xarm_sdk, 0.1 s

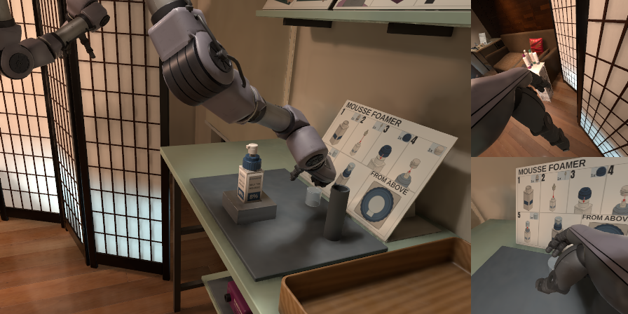R 444 -480 102, 37 53 -76, 82 -58 -1, 55, tips 15 12 125, 24 82 126, 5 82 125, -11 40 66, -27 37 59. L 410 416 344, 34 7 -94, 21 -98 0, 96, tips 15 12 123, 26 -105 124, 5 -106 125, -16 -106 122, -40 -102 103. Base. Camera -448 -784 495, 80 48 -36, 53 -85 6
right.set_servo_cartesian([444.1, -479.7, 101.7, -179.6, -40.7, 54.4])
right.set_gripper_position(486)
right.move_thumb(15.3, 11.6, 124.6)
right.move_index(23.6, 81.5, 125.6)
right.move_middle(5.0, 81.5, 125.1)
right.move_ring(-11.3, 40.4, 66.4)
right.move_little(-27.0, 37.3, 59.0)
left.set_servo_cartesian([409.7, 415.6, 343.9, 180.0, -20.5, 12.0])
left.set_gripper_position(850)
left.move_thumb(15.0, 12.0, 123.1)
left.move_index(25.9, -105.4, 124.4)
left.move_middle(5.0, -106.2, 125.3)
left.move_ring(-16.1, -106.3, 121.7)
left.move_little(-39.7, -102.0, 103.2)
base.move(0.0, 0.0, 0.0)

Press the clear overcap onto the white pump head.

right.set_servo_cartesian([454.9, -497.7, 106.5, -180.3, -33.7, 54.4])
right.move_thumb(15.4, 11.4, 124.6)
right.move_index(23.3, 81.4, 125.6)
right.move_ring(-11.4, 40.4, 66.4)
right.move_little(-27.3, 37.3, 59.1)
left.set_servo_cartesian([409.9, 415.7, 344.0, 180.0, -20.6, 12.0])
base.move(0.1, -0.2, 0.0)
